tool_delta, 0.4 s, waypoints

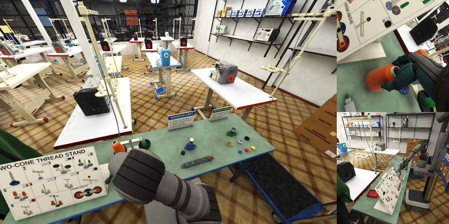R -294 683 298, 0 100 0, -71 0 70, 43, tips 12 9 104, 17 64 105, 3 64 105. Base. Camera 775, 0 64 77, 100 0 0

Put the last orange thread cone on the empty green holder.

R470485446500500500485t501520497i500486497m500493499 B500500500
